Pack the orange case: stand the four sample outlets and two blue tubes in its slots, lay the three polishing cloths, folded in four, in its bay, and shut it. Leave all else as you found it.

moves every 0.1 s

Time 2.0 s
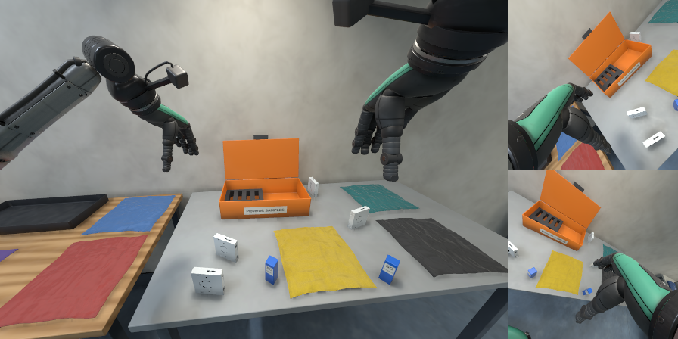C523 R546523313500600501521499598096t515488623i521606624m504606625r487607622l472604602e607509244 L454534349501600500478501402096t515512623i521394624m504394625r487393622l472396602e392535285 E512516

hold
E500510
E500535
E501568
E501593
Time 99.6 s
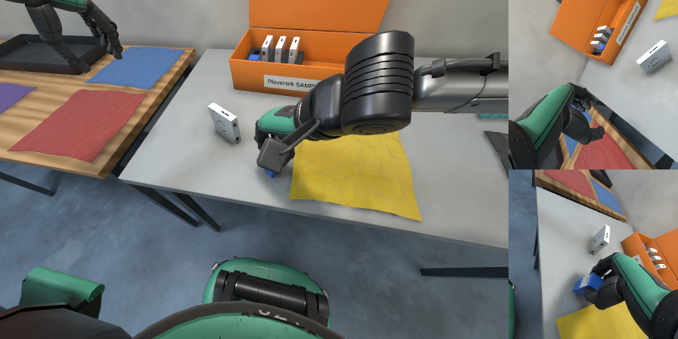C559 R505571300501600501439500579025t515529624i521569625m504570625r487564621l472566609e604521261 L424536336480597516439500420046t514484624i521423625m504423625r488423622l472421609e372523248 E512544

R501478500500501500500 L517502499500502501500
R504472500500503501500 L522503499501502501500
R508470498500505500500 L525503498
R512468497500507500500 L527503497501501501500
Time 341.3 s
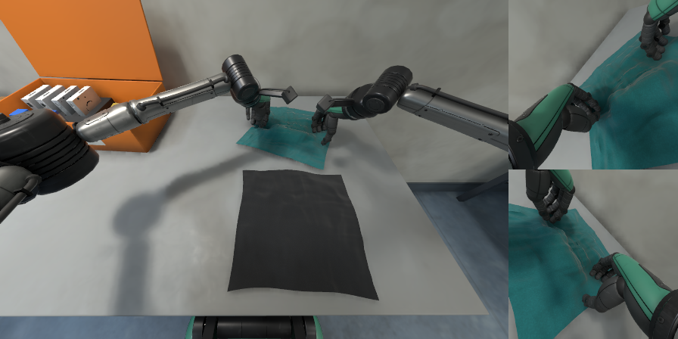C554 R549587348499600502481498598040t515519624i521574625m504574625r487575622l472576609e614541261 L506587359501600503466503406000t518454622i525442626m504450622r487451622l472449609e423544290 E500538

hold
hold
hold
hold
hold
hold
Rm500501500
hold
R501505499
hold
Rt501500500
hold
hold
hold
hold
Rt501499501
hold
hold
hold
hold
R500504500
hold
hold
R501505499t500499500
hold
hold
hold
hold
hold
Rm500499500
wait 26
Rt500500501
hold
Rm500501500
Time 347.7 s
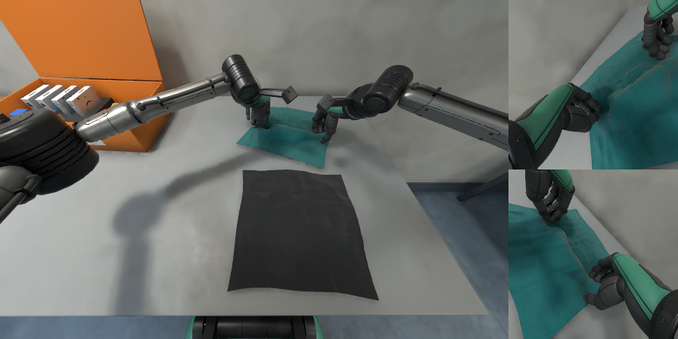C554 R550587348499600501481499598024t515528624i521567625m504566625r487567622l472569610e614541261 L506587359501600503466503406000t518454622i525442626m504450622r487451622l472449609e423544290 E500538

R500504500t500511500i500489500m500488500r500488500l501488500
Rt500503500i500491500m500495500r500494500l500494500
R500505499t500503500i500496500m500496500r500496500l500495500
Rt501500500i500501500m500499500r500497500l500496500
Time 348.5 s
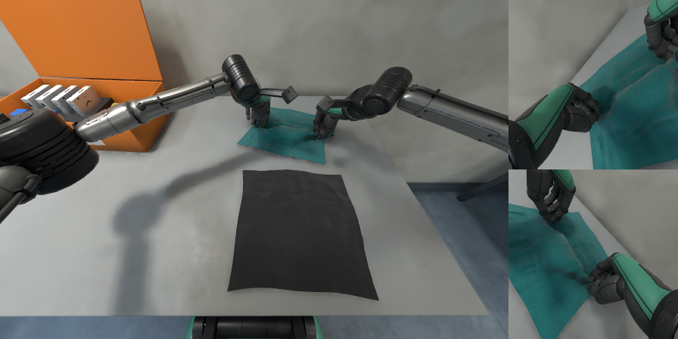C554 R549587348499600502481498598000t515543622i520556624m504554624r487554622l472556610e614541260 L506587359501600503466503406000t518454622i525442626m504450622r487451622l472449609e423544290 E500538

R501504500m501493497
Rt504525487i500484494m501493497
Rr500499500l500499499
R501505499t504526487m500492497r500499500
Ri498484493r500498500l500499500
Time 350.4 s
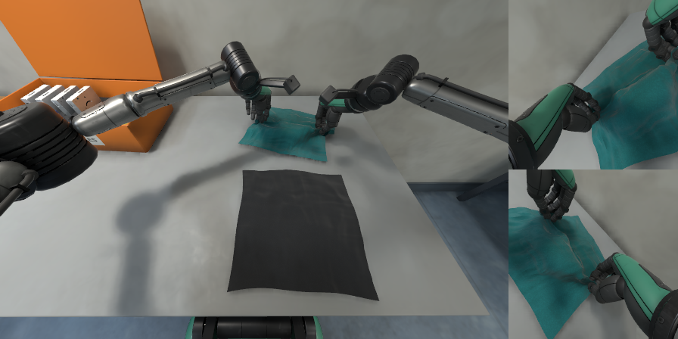C554 R550582348500600501479499598000t513544622i518556625m503552624r487549622l472551609e613540261 L506582359501600502466502406000t518454622i525442626m504450622r487451622l472449609e424542290 E500538

R500483504499498499500m501492496 L501484501
R500484505499498499500 L500484501499499500500
R500484505499498500500 L500484501499498500500i490517493m501505498
R501484506500497500500 L500484501i490516493
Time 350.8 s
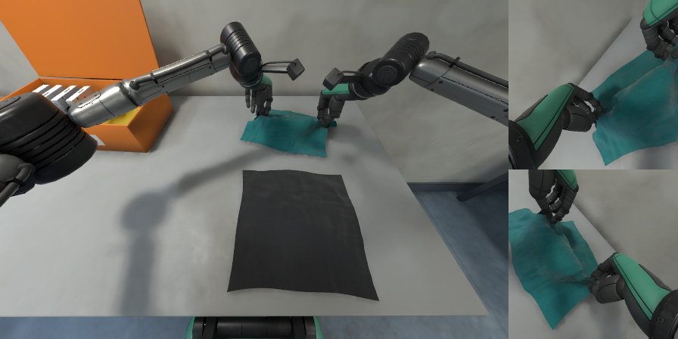C554 R550577350501600499477501597000t513544622i518556625m503552624r487549622l472551609e612538263 L506576359501600500467501406000t518452621i529445625m504449623r487451622l472449609e425539291 E500538

R501484506500496500500 L501484501500498500500i492518492
R501485507500495500500 L500484501500498501500i496521491
R501485508500496500500 L500484502500497501500
R501485508500496500500 L500484502500497500500
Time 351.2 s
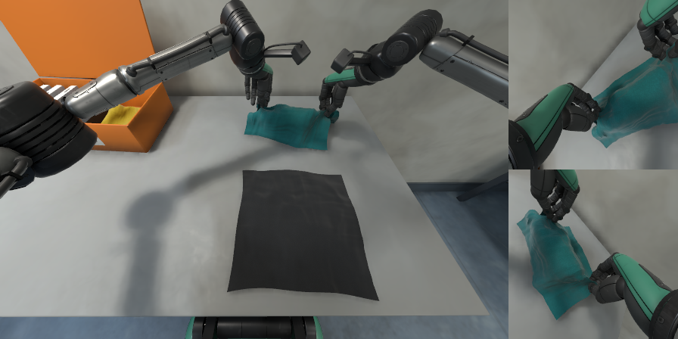C554 R550570353501600499471501596000t513544622i517556625m503552624r487549622l472551609e611537265 L506569360500600500470500404000t518451621i525443626m505448624r487451622l472449609e427536292 E500538

R500485508500496500500 L500484502t502477487m500507497e502490501
R500485508500496500500 L500485501500498500500e502489501
R501485507500496500500t506527486 L500484501500498500500
R501485507500496500500 L500485501500498500500r500501500
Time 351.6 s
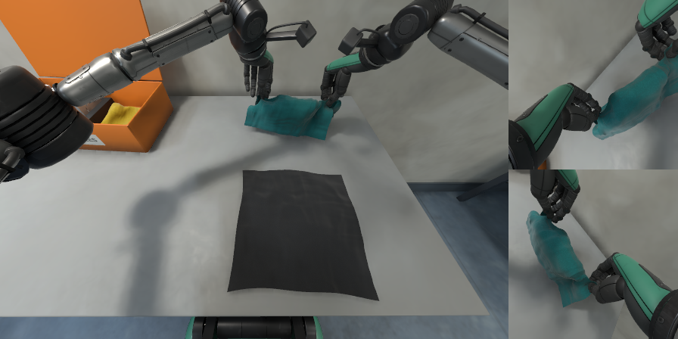C554 R550564356501600499466501594000t513544622i517556625m503552624r487549622l472551609e609535268 L506563361500600500473500404000t518450621i526443626m504448624r487451622l472449609e428532292 E500538

R501484508500496500500 L500484502500498500500
R501484508500496500500e495492506 L500484502500497500500
R500485507500496500500i502480492m502491496l501499500 L500484501500497500500
R500487507501496500500 L501486501
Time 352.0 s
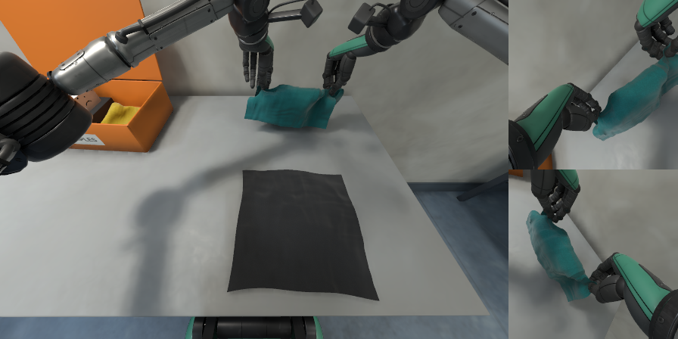C554 R551558359501600499461501592000t513545622i517557625m503553624r487549622l472551609e607532270 L506557361500600500476500403000t518450621i526443626m504448624r487451622l472449609e430529293 E500538

R500489506501496500500 L501488501500499500500
R501491504r500499500 L500491501500498500500
R500494502500499500500t506528485 L499494501
R500497501 L499496500
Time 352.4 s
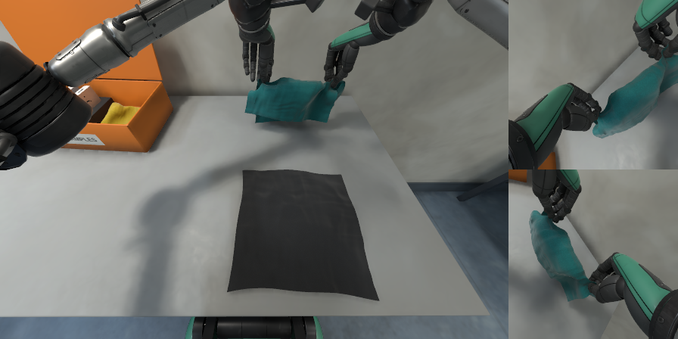C554 R551554361501600500457501590000t513544622i517556625m504553625r487549622l473550609e605531272 L506553362500600500479500402000t518450621i526443626m504448624r487451622l472449609e431527293 E500538

hold
hold
hold
hold
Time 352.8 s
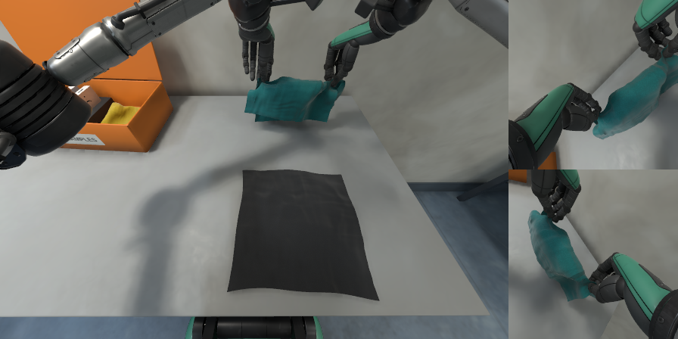C554 R551554361501600500457501590000t513544622i517556625m504553625r487549622l473550609e605531272 L506552362500600500479500402000t518450621i526443626m504448624r487451622l472449609e431527293 E500538

hold
hold
hold
hold
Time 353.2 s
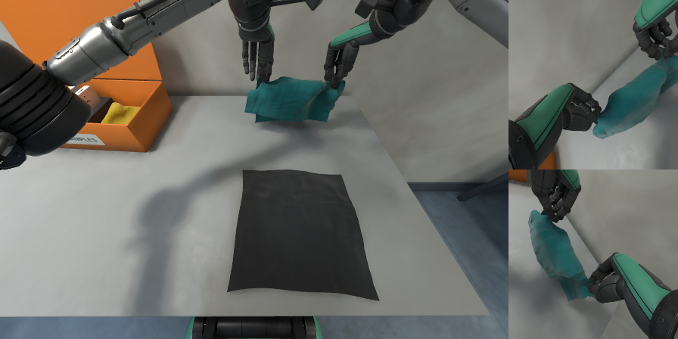C554 R551554361501600500457501590000t513544622i517556625m504553625r487549622l473550609e605531272 L506552362500600500479500402000t518450621i526443626m504448624r487451622l472449609e431527293 E500538

hold
hold
hold
R501501498500499501500 L500501498501500500500
R501502497501499501500 L500503497
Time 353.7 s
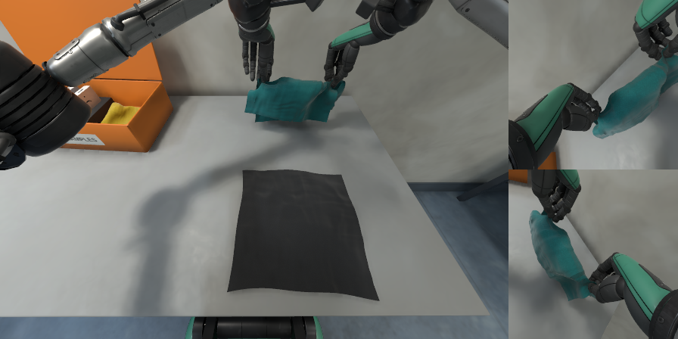C554 R551554361500600499456501590000t513544622i517556625m504553625r487549622l473550609e605531272 L506553361500600500479501402000t518450621i526443626m504448624r487451622l472449609e431527293 E500538

R501504494502500501500 L500506495502500500500
R500506492503500502500 L500508493502500500500
R500508490504500502500 L500511491503500500500
R500509488504500502500 L500512490503500500500
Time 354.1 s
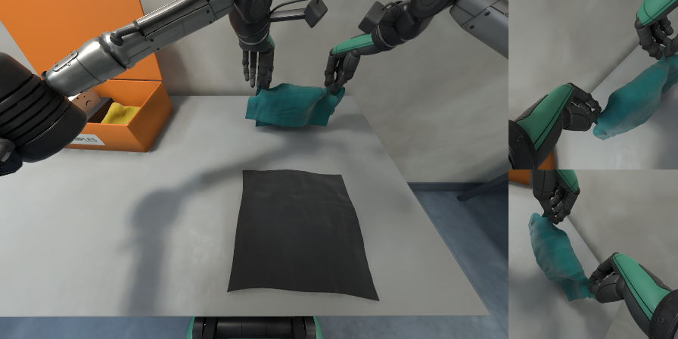C554 R551556358498600503456496590000t513544622i517556625m504553625r487549622l473550609e609533268 L506556359501600503479503402000t518450621i526443626m504448624r487451622l472449609e428530292 E500538

R501510487503500502500 L499512489503500499500
R501510487503500502500 L500511488503500499500
R500510488503501502500 L499511487503500500500
R500510488503501501500 L500510487504500500500l500501500
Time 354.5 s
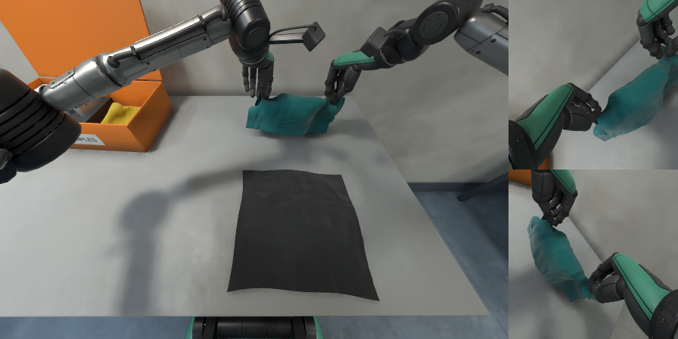C554 R551561353496600509457490590000t513544622i517556625m504553625r487549622l473550609e613535262 L506561354501600509479509403000t518450621i526443626m504448624r487451622l472449609e424533291 E500538

R500510488503501501500 L499511487504500499500e489504496
R500510488503501502500 L500511487503500499500
R500510487503501502500 L500510487503500499500
R501510487503500501500 L501511487503500500500
